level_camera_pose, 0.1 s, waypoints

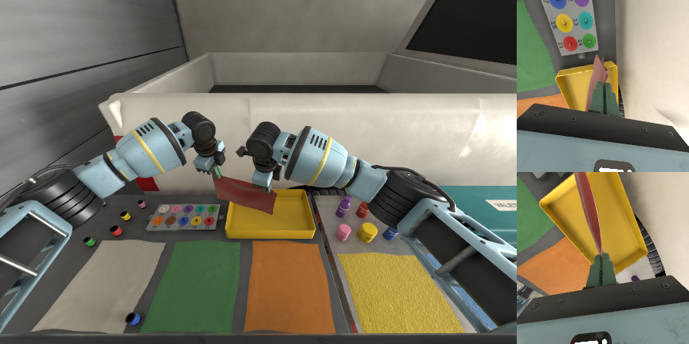R 30 414 409, 8 98 19, 33 -21 92, 2. L -148 412 478, 7 98 20, 34 -21 92, 2. Base. Head 0 40. Camera 635, 0 64 77, 100 0 0
R508603352508598519533479592002 L463603370507598520534479592002 B500500500 E500500

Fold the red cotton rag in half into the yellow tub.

R515603360506597524524475594000 L469604372505597524525476594000
